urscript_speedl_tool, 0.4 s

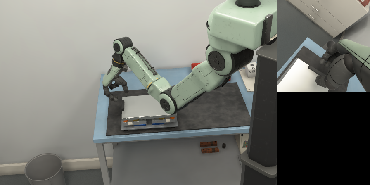R -175 1063 1483, 33 94 2, -94 33 1, 36, tips 19 28 149, 31 84 150, 8 84 150, -13 48 79. Base. Camera 1222, -5 58 81, 100 8 0

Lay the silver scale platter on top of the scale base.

speedl(in_tool([-0.002, -0.042, -0.115, -0.73, 0.02, 0.01]), a=5)
rq_move(174)
set_thumb([0.000, 0.000, 0.000])
set_index([0.000, 0.000, 0.000])
set_middle([0.000, 0.000, 0.000])
set_ring([0.000, 0.000, 0.000])
set_base([0.000, 0.000, 0.000])
